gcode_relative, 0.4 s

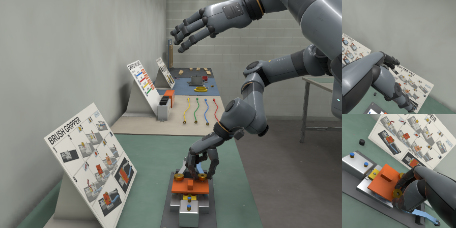R 505 -108 83, -1 0 -100, 99 -12 -1, 21, tips 17 27 123, 25 66 125, 6 64 124, -13 42 57. L 540 3 501, 49 -68 -55, -80 -60 4, 96, tips 17 13 122, 29 -106 123, 6 -107 125, -18 -107 121. Base. Camera 599 853 505, 0 -97 -23, -100 0 0

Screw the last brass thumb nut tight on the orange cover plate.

T1 G91 G1 X-0.4 Y-0.1 Z-0.3 A-0.6 B-0.1 C-33.4 S8.4
T1 M100 (thumb) -2.0 -18.1 5.4
T1 M100 (index) 0.9 11.1 2.8
T1 M100 (middle) 0.0 8.5 3.6
T1 M100 (ring) -0.3 0.0 -0.5
